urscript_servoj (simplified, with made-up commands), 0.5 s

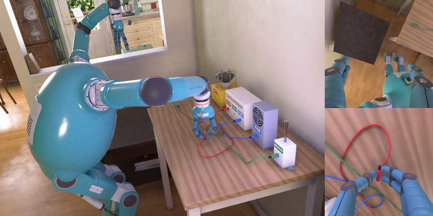R joints 102 111 -84 121 98 -70 -104, 413 -409 43, 3 2 -100, -73 68 -1, 6, tips 0 -11 145, 12 12 146, -12 12 147. L joints 165 91 -89 113 -48 112 -27, 357 256 356, 0 0 -100, 0 -100 0, 126, tips 0 75 145, 12 -74 147, -12 -74 147. Torso joints 348. Base. Camera -169 -1236 665, 39 82 -42, 86 -49 -13
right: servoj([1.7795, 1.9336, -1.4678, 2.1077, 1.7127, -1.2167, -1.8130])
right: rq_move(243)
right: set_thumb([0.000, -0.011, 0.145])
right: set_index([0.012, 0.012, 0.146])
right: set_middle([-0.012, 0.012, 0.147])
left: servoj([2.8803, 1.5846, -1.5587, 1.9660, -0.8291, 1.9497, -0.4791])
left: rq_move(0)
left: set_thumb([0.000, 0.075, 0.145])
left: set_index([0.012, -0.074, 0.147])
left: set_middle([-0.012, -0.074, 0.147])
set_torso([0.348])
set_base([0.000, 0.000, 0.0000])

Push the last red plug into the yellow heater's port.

right: servoj([1.9670, 1.7010, -1.4874, 2.0568, 1.7165, -1.3422, -1.3998])
right: rq_move(255)
right: set_thumb([0.000, 0.007, 0.136])
right: set_index([0.012, -0.002, 0.141])
right: set_middle([-0.012, -0.004, 0.139])
set_base([0.000, 0.000, 0.0001])
